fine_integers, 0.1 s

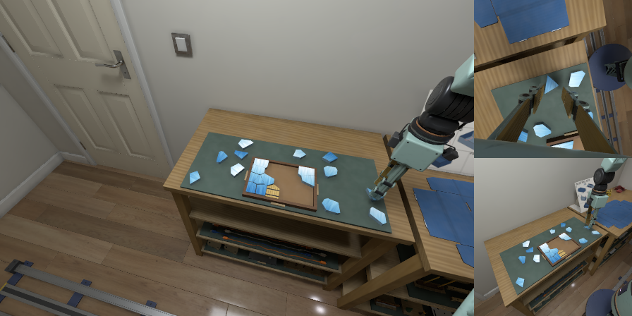R 586 -137 77, 0 2 -100, -91 41 1, 51. Camera 57 229 675, 66 17 -73, 25 -97 0
58633,-13746,7713,-17016,26235,249,5105

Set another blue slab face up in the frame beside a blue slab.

58566,-14684,7713,-16630,26644,31,5104
